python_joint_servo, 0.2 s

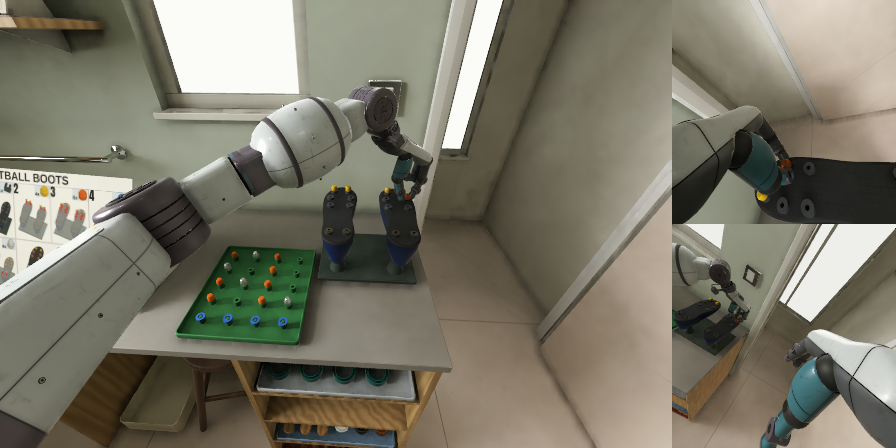R joints 105 82 -17 124 -84 110 -142, 469 -433 469, 0 0 -100, 100 0 0, 119, tips 21 -14 152, 30 130 154, 6 130 155. L joints 112 14 -67 73 78 -68 -7, 863 -152 170, 1 -1 -100, -48 88 -1, 2, tips 22 -42 153, 24 -73 154, 9 -56 79. Torso joints 368. Base. Head 3 36. Camera 243 5 513, 81 4 -59, 5 -100 0
right.servo_j([1.840, 1.434, -0.304, 2.163, -1.474, 1.912, -2.472])
right.gripper.move(0.119)
right.move_thumb(0.021, -0.014, 0.152)
right.move_index(0.030, 0.130, 0.154)
right.move_middle(0.006, 0.130, 0.155)
left.servo_j([1.948, 0.240, -1.177, 1.274, 1.368, -1.192, -0.117])
left.gripper.move(0.002)
left.move_thumb(0.022, -0.042, 0.153)
left.move_index(0.024, -0.073, 0.154)
left.move_middle(0.009, -0.056, 0.079)
torso.move(0.368)
base.move(0.000, 0.000, 0.000)
head.move(0.053, 0.628)

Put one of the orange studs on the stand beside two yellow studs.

left.move_thumb(0.022, -0.041, 0.153)
left.move_index(0.024, -0.074, 0.154)
